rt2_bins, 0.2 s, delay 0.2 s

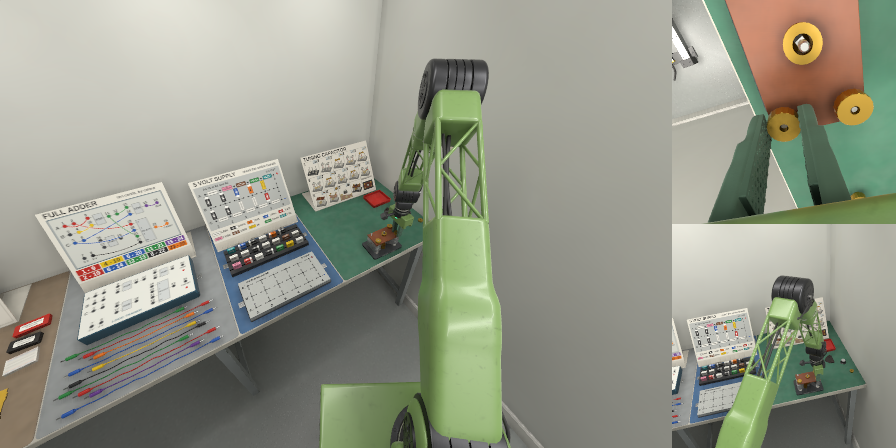R 827 -105 86, 0 0 -100, 89 45 0, 24. Base. Head -1 44. Camera 23 193 919, 72 -1 -69, -2 -100 0

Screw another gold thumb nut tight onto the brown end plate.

0 128 128 128 128 128 65 210 128 128 128 128 128
